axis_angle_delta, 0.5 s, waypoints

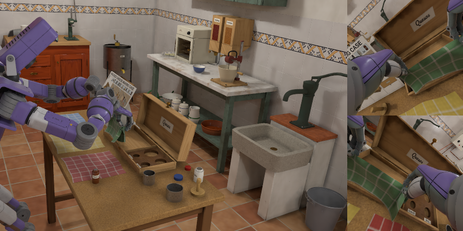R 602 -85 137, 0 0 -100, 100 1 0, 0, tips 18 49 120, 21 62 126, 4 57 124, -12 55 121. L 602 95 137, 0 0 -100, -100 0 0, 0, tips 16 -57 121, 21 -70 125, 4 -65 125, -13 -63 122. Base. Camera -63 -1680 877, 48 80 -35, 87 -49 8

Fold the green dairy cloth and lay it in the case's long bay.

right position: 3.1 0.0 -2.4; rotation: 0.16 -0.98 -0.12 0.2; thumb: 0.2 1.9 -1.0; index: -0.1 -2.0 -0.8; middle: 0.1 -0.6 -0.3; ring: 0.0 0.1 0.0
left position: 3.0 0.0 -2.3; rotation: -0.32 -0.94 -0.08 0.2; thumb: 0.3 -2.3 -1.3; index: -0.1 1.9 -0.6; middle: 0.0 0.7 -0.2; ring: 0.0 -0.1 0.0
base: 0.0 0.0 0.0
